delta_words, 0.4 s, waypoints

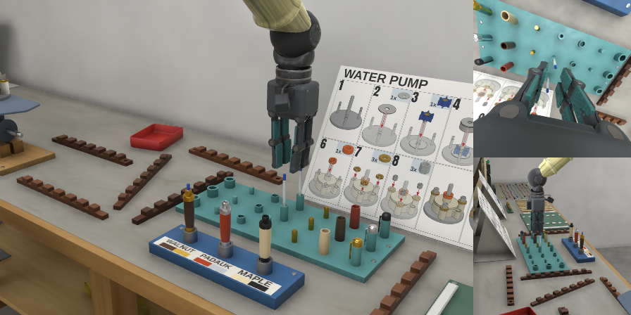R 100 372 945, 0 100 0, -79 0 61, 26. Base. Camera 509, 0 37 93, 100 0 0

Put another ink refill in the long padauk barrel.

R down 19 near 1 tipaway 0
